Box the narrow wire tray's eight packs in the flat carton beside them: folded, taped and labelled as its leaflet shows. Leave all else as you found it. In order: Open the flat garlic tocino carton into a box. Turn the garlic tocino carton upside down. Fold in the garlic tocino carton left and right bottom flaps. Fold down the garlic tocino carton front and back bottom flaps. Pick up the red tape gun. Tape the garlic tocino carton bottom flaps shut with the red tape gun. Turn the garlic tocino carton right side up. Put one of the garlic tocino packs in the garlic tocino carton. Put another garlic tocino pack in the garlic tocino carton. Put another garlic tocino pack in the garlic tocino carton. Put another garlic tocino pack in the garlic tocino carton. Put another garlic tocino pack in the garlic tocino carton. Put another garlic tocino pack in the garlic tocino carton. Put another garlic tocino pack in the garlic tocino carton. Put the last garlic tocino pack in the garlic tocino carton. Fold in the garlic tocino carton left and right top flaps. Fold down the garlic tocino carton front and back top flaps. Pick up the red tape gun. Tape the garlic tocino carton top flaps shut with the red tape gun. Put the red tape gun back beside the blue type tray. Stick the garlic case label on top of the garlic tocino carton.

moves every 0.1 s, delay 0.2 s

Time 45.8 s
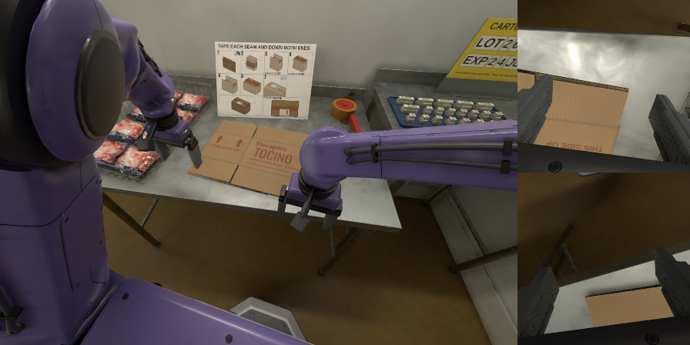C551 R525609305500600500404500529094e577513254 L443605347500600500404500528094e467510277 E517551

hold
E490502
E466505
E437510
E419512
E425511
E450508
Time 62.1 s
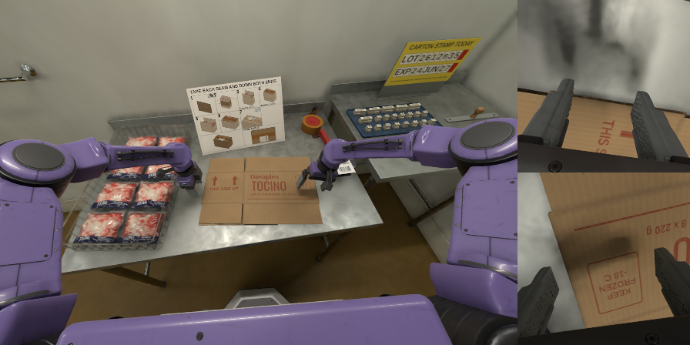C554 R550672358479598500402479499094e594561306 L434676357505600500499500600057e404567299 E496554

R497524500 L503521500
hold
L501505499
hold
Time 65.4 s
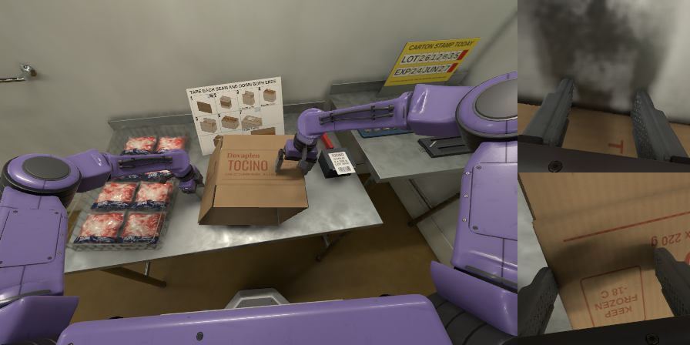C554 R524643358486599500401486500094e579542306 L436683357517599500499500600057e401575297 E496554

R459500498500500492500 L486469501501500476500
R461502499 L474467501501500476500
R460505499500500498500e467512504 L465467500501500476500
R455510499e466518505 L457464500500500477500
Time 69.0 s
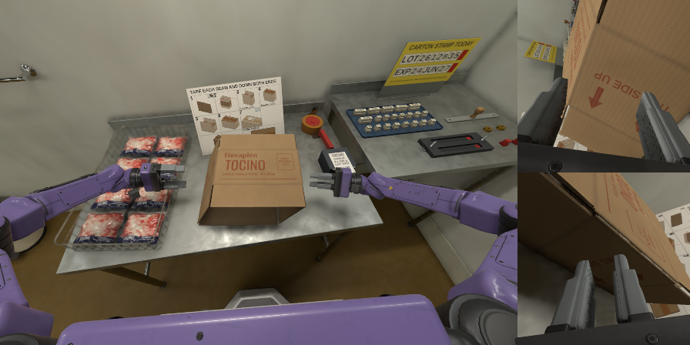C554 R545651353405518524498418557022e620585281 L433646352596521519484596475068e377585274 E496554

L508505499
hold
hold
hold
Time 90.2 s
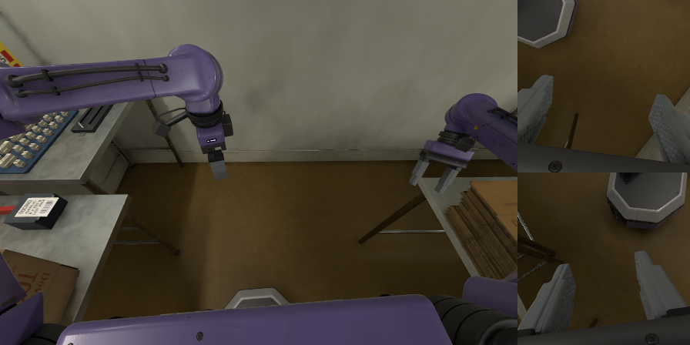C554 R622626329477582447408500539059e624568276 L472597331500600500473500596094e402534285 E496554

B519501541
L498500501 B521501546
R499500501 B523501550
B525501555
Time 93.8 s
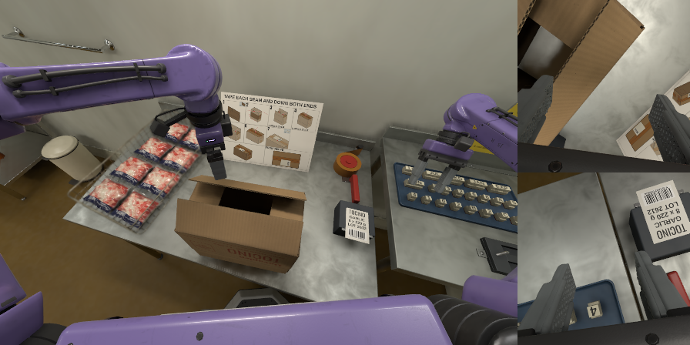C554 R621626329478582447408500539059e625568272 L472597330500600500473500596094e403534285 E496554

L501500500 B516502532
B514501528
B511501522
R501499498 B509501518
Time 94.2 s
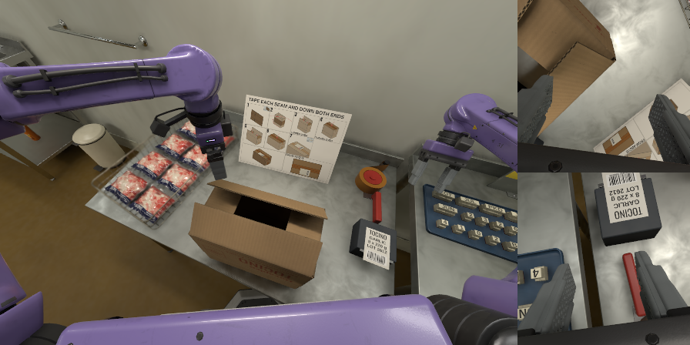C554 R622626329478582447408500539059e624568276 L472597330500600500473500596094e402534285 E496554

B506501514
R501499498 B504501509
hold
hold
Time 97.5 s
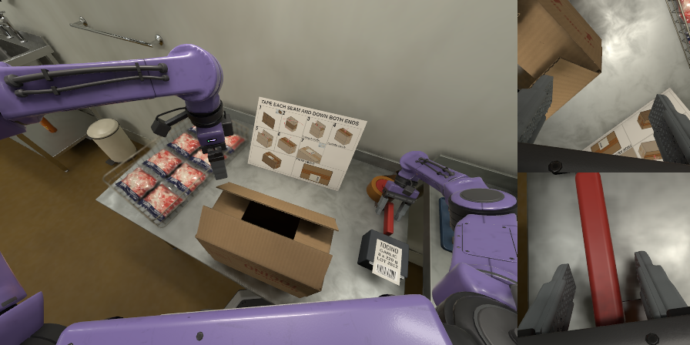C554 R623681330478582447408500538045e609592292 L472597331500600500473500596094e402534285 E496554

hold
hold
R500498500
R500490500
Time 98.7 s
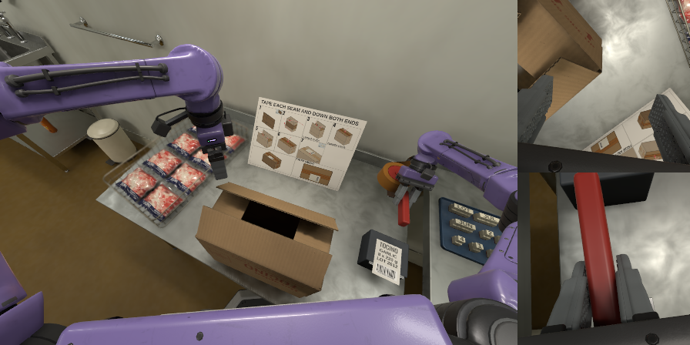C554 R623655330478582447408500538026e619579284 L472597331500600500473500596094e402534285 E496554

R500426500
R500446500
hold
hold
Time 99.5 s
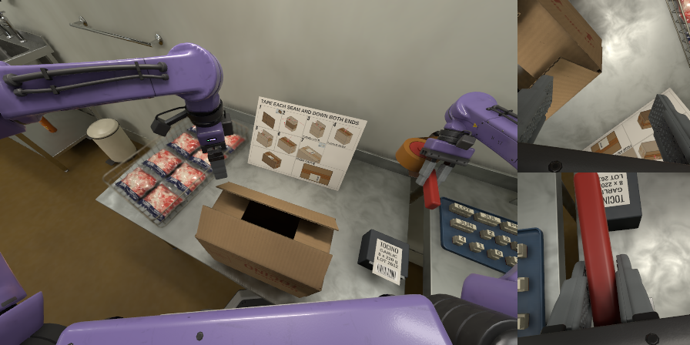C554 R623626330478581446408500538026e623566278 L472597331500600500473500596094e402534285 E496554

hold
R498497500
hold
hold
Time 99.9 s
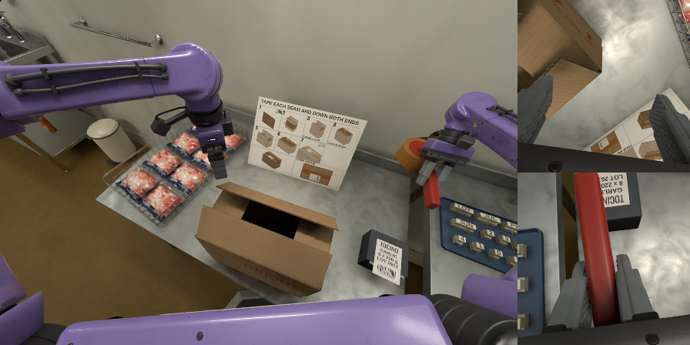C554 R623626330478581446408500538026e623566278 L472597331500600500473500596094e402534285 E496554

hold
hold
B499500497
R500498500 B496500492
B493500485
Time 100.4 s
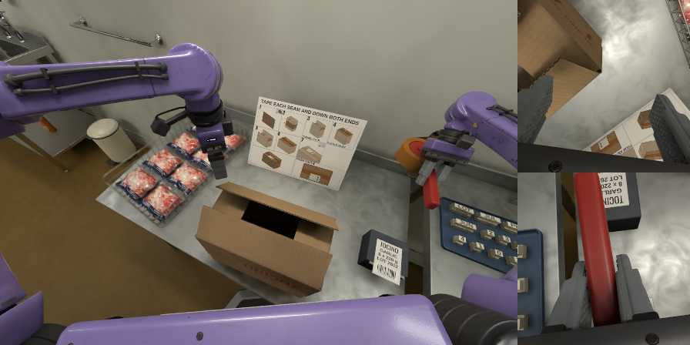C554 R622625330478581446408500538026e623566278 L472597331500600500473500596094e402534285 E496554

B489500479
R501498497 B486500474
R501498498502500500500 L501499498 B483500468
B481501463
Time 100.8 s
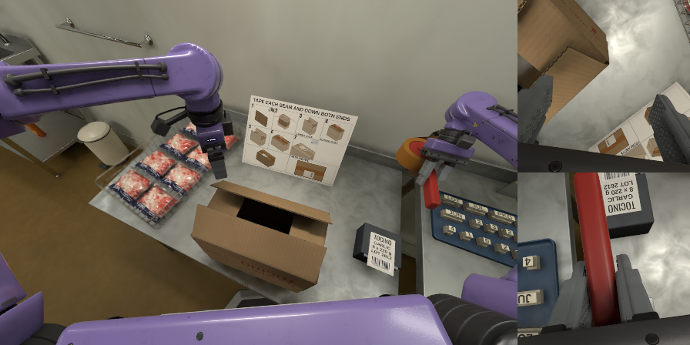C554 R623625330478581446408500538026e622566279 L472597331500600500473500596094e402534284 E496554

B478501456
R500499499 B475501452
B473501447
B470501441
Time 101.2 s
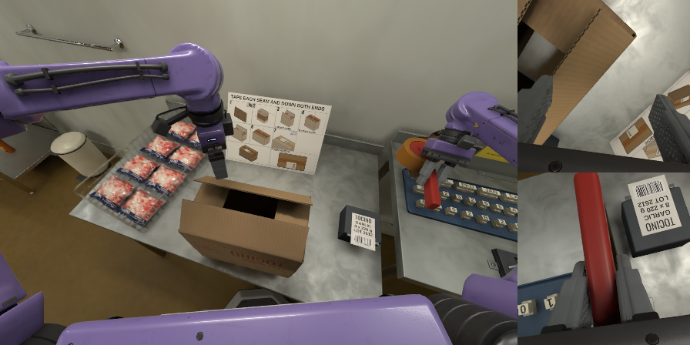C554 R623625330478582447408500538026e622566280 L473597331500600500473500596094e402534284 E496554

R500498498 B468502436
B465502431
L500499498 B464502427
B462503424
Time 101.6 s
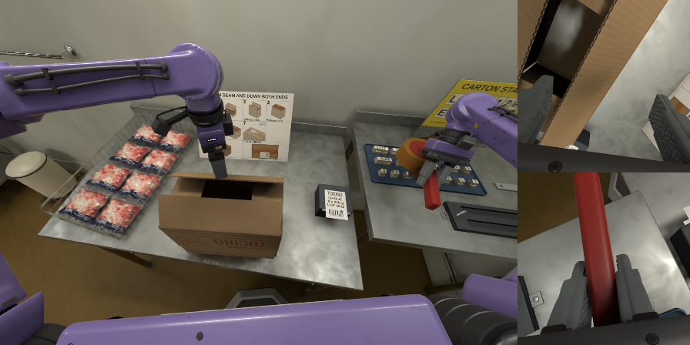C554 R623625330478582447408500538026e622566282 L473597331500600500473500596094e401534284 E496554

B461503420
B459503417
B457503416
R499497499 B456504412
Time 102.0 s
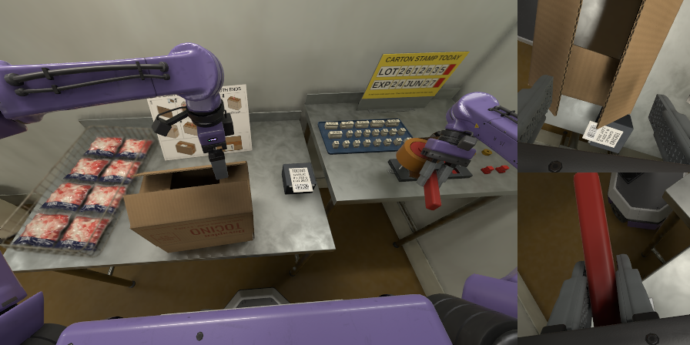C554 R623626329478582447408500538026e621566282 L473597331500600500473500596094e401534284 E496554

B455504410
B455504409
L499500499 B455504410
B455504408
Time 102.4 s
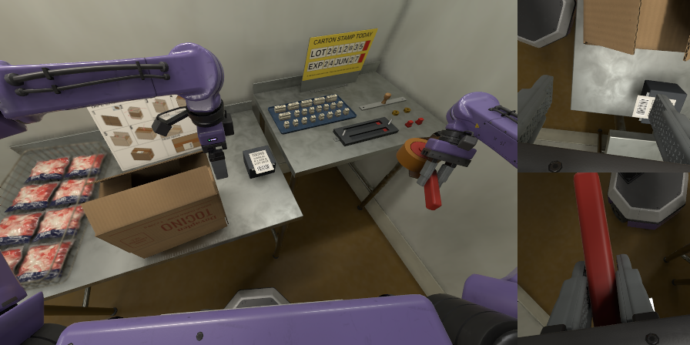C554 R623625329478582447408500538026e621566283 L473597331500600500473500596094e400534284 E496554

B454505409
B454505409
B455504411
B456504413
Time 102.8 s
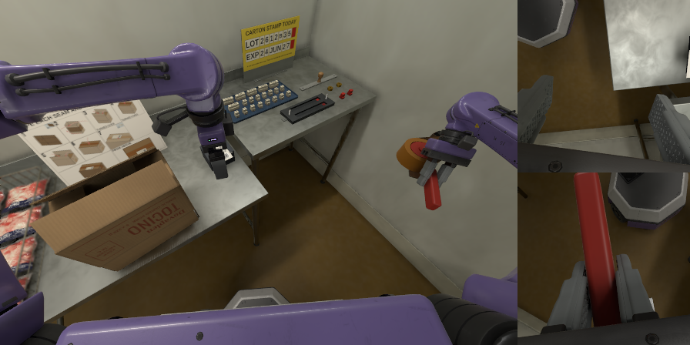C554 R623625329478582447408500538026e621566283 L473597331500600500473500596094e400534284 E496554

B457504414
B458504414
R499498500 B459504419
B460504422
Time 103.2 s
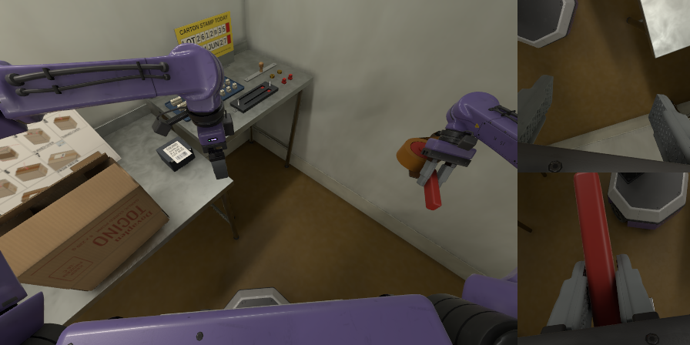C554 R623625330478582447408500538026e623566277 L473597331500600500473500596094e402534285 E496554

B462504425
B464503430
B466503435
B468503440
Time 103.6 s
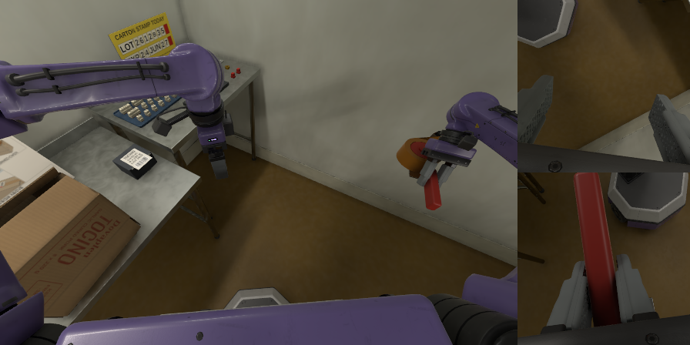C554 R623625330478582447408500538026e621566282 L473597331500600500473500596094e400534284 E496554

R498498501 B470503443
B473502450
B475502457
R498498502 L497500500 B478502462
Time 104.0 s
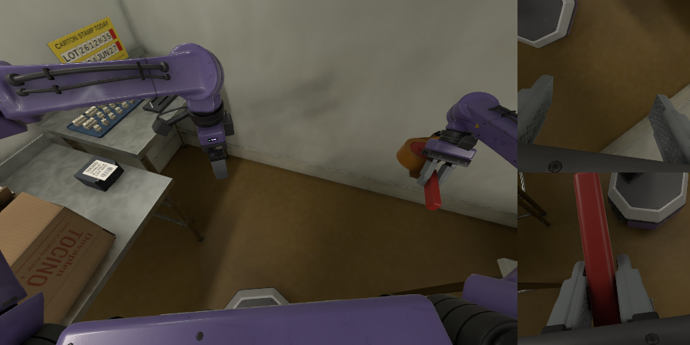C554 R623625330478582447408500538026e622566281 L473597331500600500473500596094e401534285 E496554

B481501466
B484501472
B487501476
B490501480
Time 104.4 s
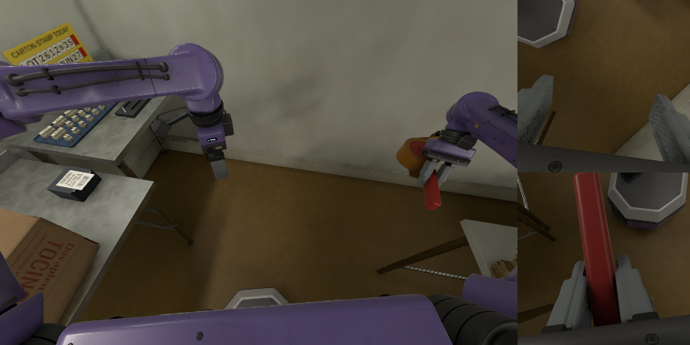C554 R623625330478582447408500538026e622566279 L472597331500600500473500596094e402534285 E496554

R499499501 B493501486
R498498502 L498500500 B496501491
B499501497
B500501504
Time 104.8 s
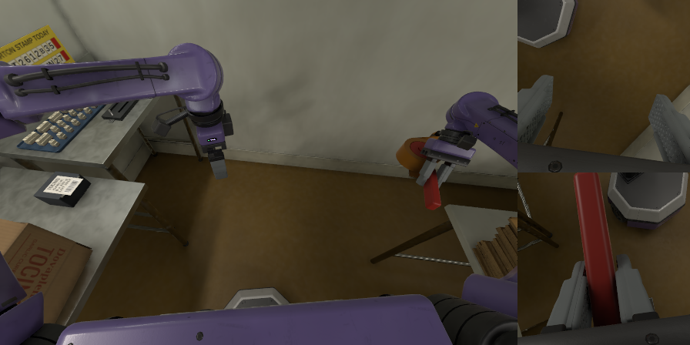C554 R623625330478582447408500538026e623566278 L472597331500600500473500596094e402534285 E496554

B500501511
B500501520
R499498500 B500501530
B500501538
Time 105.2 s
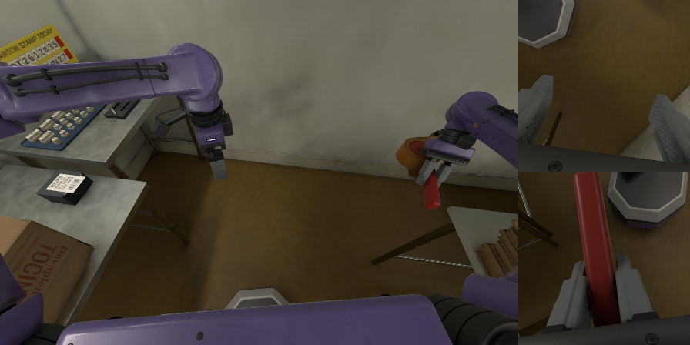C554 R622625330478582447408500538026e623566277 L472597331500600500473500596094e402534285 E496554

B500501546
R498498501 L498500500 B500501554
L498500500 B500501560
B500501566
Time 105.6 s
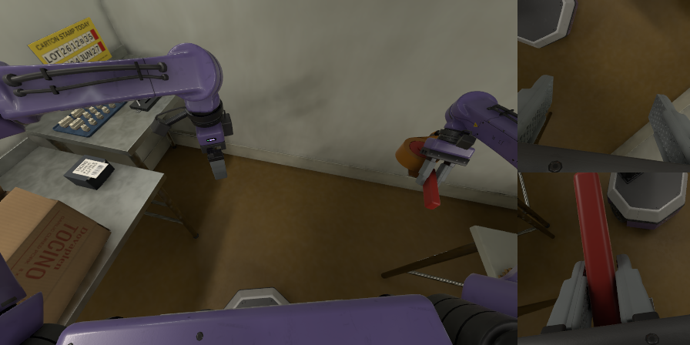C554 R622625330478582447408500538026e623566278 L472597331500600500473500596094e402534285 E496554

R499498500 B500501571
R498498501 L498500499 B499501577
B499501581
R498498501502499499500 B499501585
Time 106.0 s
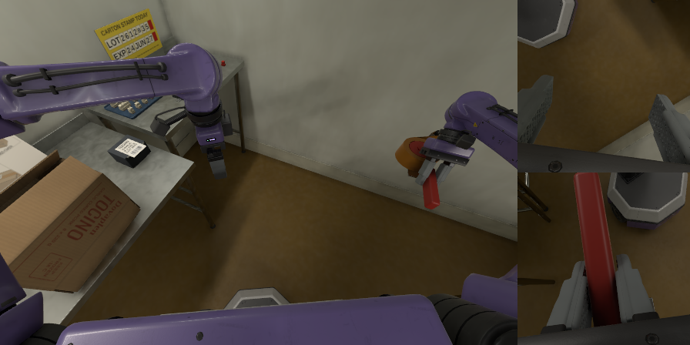C554 R622625330478582447408500538026e623566277 L472597331500600500473500596094e402534285 E496554

R499498500 B499501587
B499501588
L499499498 B499501590
B499501590
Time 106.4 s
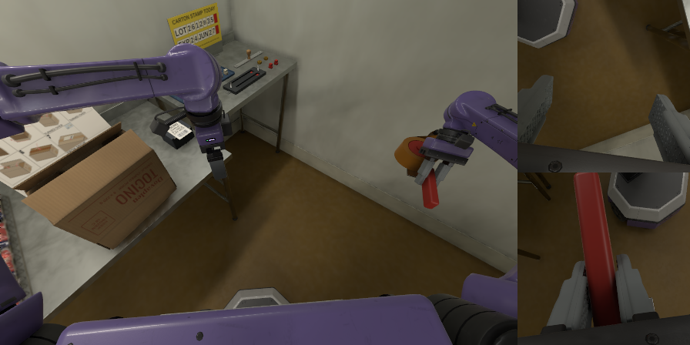C554 R622625331479582447407500537026e624566274 L472597331500600500473500596094e404534287 E496554

B499501589
B499501587
B499501585
B498502582
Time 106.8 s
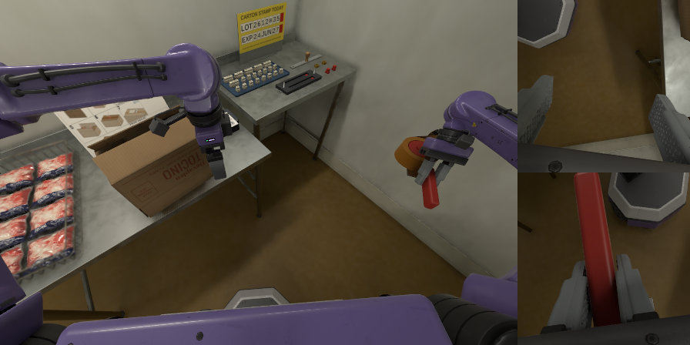C554 R622625331479582447407500537026e624566273 L472597330500600500473500596094e404534287 E496554

B498502578
B498502573
B499502568
R500498499501501500500 L500500500 B499502562
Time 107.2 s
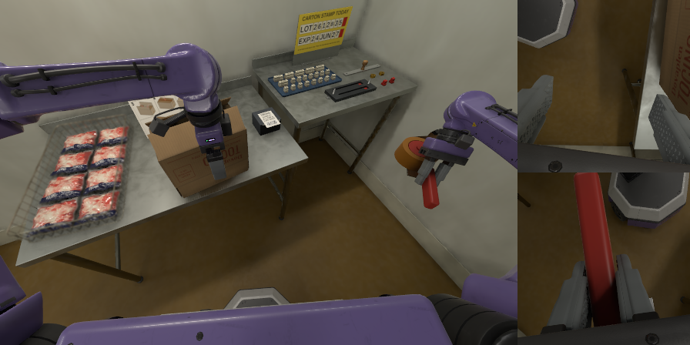C554 R622625331479582447407500537026e624566274 L472597330500600500473500596094e404534287 E496554

B498502555
R501499499 B498502548
L501499498 B498502541
B499502534
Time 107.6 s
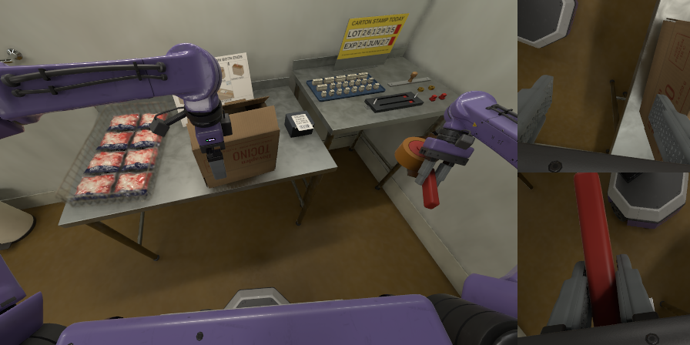C554 R622625330478582447407500538026e624566275 L472597330500600500473500596094e403534286 E496554

B499502524
B499502517
R501498499 L501500500
B505502502
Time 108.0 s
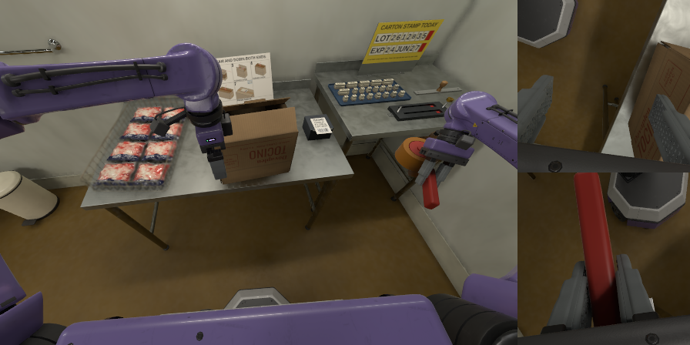C554 R622625330478582447408500538026e623566277 L472597331500600500473500596094e403534285 E496554

B516502500
B531502497
R498500506 B545501489
B556500486
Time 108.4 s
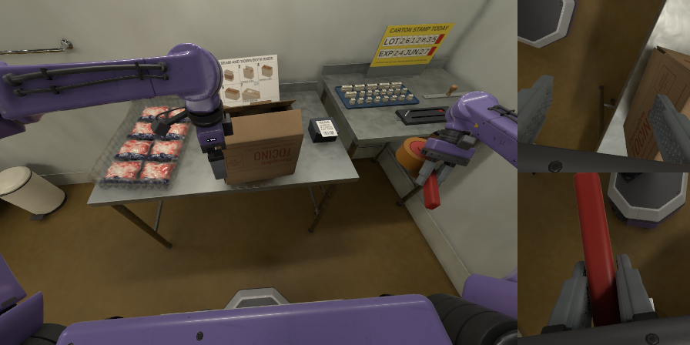C554 R622625331478582448408500538026e622566279 L472596331500600500473499596094e402534287 E496554

B562500487
B565500489
B565499490
B560499490
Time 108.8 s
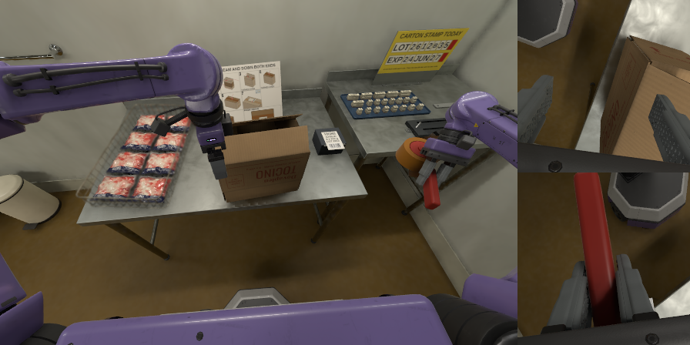C554 R623625330478582447408500538026e623566277 L472597330500600500473500596094e402534284 E496554

B552499491
B541498492
B528498493
B513498494
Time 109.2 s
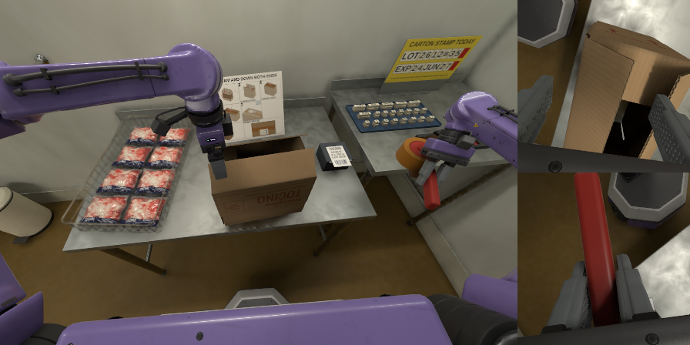C554 R623625330478582447408500538026e624566274 L472597330500600499473501596094e403534281 E496554

hold
hold
hold
hold
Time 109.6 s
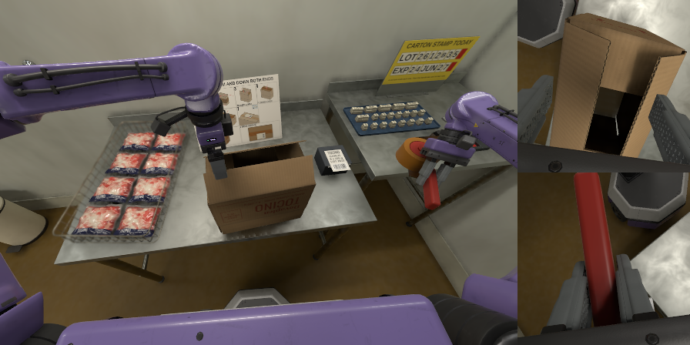C554 R622625330478582447408500538026e623566277 L472597331500600500473500596094e402534285 E496554

hold
hold
hold
hold
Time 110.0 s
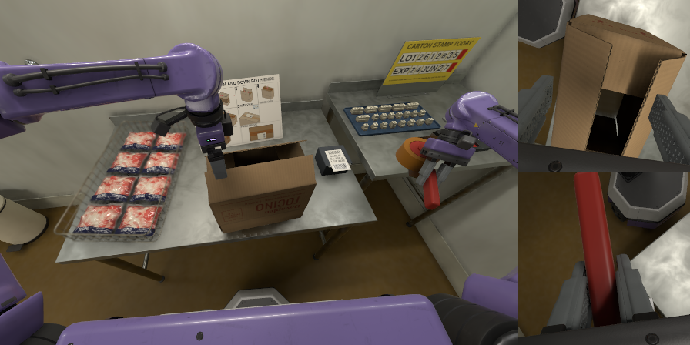C554 R622625330478582447408500538026e623566276 L472597330500600500473500596094e403534284 E496554

hold
hold
hold
hold
